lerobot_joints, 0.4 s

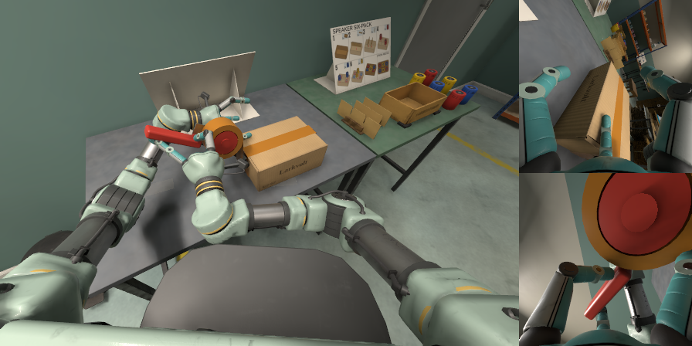R joints 54 -3 -89 107 -12 -98 -34, 506 189 228, 92 36 16, -10 62 -78, 122, tips 0 6 129, 81 55 138, -93 46 135. L joints 49 22 -27 64 -100 66 -79, 699 96 142, 45 -86 -24, 13 -20 97, 111, tips 0 64 147, 55 -32 146, -55 -31 147. Torso joints 296. Base. Head 3 50. Camera 101 7 567, 64 3 -77, 5 -100 0
{"right_j1.pos": 53.9, "right_j2.pos": -2.6, "right_j3.pos": -88.5, "right_j4.pos": 106.9, "right_j5.pos": -12.4, "right_j6.pos": -98.3, "right_j7.pos": -33.6, "right_grip.pos": 86, "right_thumb_x.pos": 0.0, "right_thumb_y.pos": 5.6, "right_thumb_z.pos": 128.9, "right_index_x.pos": 80.9, "right_index_y.pos": 55.2, "right_index_z.pos": 137.6, "right_middle_x.pos": -92.7, "right_middle_y.pos": 46.1, "right_middle_z.pos": 135.2, "left_j1.pos": 49.2, "left_j2.pos": 22.1, "left_j3.pos": -26.9, "left_j4.pos": 64.5, "left_j5.pos": -100.5, "left_j6.pos": 66.0, "left_j7.pos": -78.7, "left_grip.pos": 78, "left_thumb_x.pos": 0.0, "left_thumb_y.pos": 63.6, "left_thumb_z.pos": 146.6, "left_index_x.pos": 55.5, "left_index_y.pos": -31.7, "left_index_z.pos": 146.3, "left_middle_x.pos": -54.9, "left_middle_y.pos": -30.5, "left_middle_z.pos": 146.6, "t1.pos": 296.1, "forward.pos": 0.0, "left.pos": 0.0, "turn_left.pos": 0.0, "pan.pos": 3.1, "tilt.pos": 50.0}

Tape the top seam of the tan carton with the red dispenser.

{"right_j1.pos": 52.8, "right_j2.pos": -1.6, "right_j3.pos": -91.2, "right_j4.pos": 104.0, "right_j5.pos": -15.8, "right_j6.pos": -96.3, "right_j7.pos": -31.9, "right_grip.pos": 83, "right_thumb_x.pos": 0.0, "right_thumb_y.pos": 17.8, "right_thumb_z.pos": 114.7, "right_index_x.pos": 79.0, "right_index_y.pos": 37.2, "right_index_z.pos": 143.5, "right_middle_x.pos": -88.9, "right_middle_y.pos": 38.0, "right_middle_z.pos": 140.1, "left_j1.pos": 48.7, "left_j2.pos": 22.0, "left_j3.pos": -27.2, "left_j4.pos": 64.3, "left_j5.pos": -101.0, "left_j6.pos": 65.5, "left_j7.pos": -80.0, "left_grip.pos": 84, "left_thumb_x.pos": 0.0, "left_thumb_y.pos": 63.7, "left_thumb_z.pos": 146.5, "left_index_x.pos": 55.0, "left_index_y.pos": -32.2, "left_index_z.pos": 146.4, "left_middle_x.pos": -55.8, "left_middle_y.pos": -52.8, "left_middle_z.pos": 142.6, "t1.pos": 295.9, "forward.pos": 0.0, "left.pos": 0.0, "turn_left.pos": 0.0, "pan.pos": 3.1, "tilt.pos": 50.0}
